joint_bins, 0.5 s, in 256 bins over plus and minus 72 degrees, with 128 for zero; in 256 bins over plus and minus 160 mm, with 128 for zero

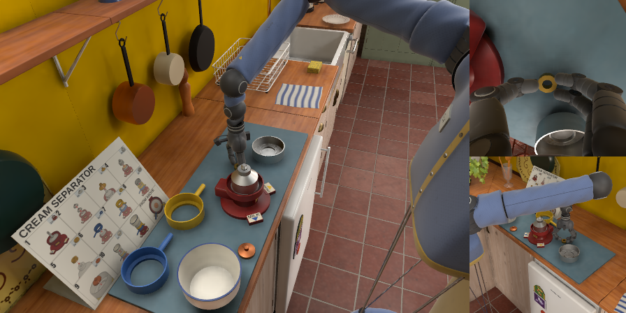R joints 102 37 -129 106 -58 0 -147, 722 -248 937, 0 -1 -100, 55 -84 0, 25, tips 0 -26 159, 15 21 160, -15 22 160. Torso joints 851. Base. Camera 382 686 1819, 27 -72 -64, -95 -31 -5

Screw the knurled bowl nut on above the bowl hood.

138 128 130 135 122 135 126 18 128 129 128 128 126 128 128 127 128 127 128 128 128
